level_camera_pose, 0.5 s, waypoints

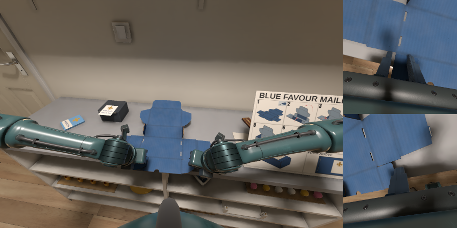R 101 464 265, -15 90 41, 95 24 -17, 0. L -139 462 302, 4 86 50, 100 0 -8, 34. Base. Camera 484, 0 62 79, 100 0 0
R525616316485590541595524483000 L465616326504586550600500492034 B500500500

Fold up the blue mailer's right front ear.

R515610318485588546597522491018 L465617325504587549600500492034
